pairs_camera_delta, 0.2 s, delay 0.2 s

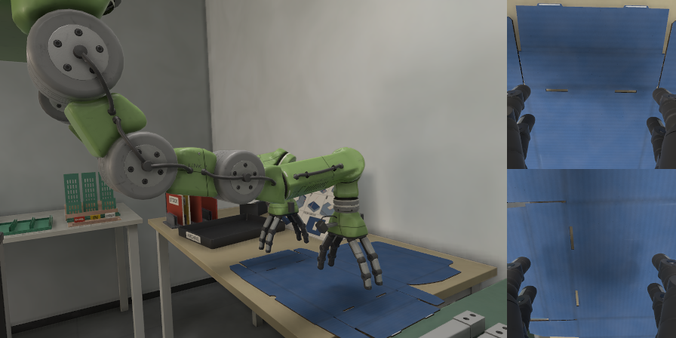R 227 247 808, 4 100 7, -53 -4 85, 126, tips 18 -74 147, 18 74 147, -18 74 147, -18 -74 147. L 98 232 1062, 4 100 8, 85 -8 52, 126, tips 18 74 147, 18 -74 147, -18 -74 147, -18 74 147. Base. Camera 388, -4 -100 -7

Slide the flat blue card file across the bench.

R: position x=-16 y=+44 z=+31 rotation rx=-0.1 ry=-0.1 rz=+0.2 | L: position x=+2 y=+48 z=+3 rotation rx=-0.4 ry=-0.5 rz=-0.3 | base forward=+0 left=+0 turn_left=+0.0
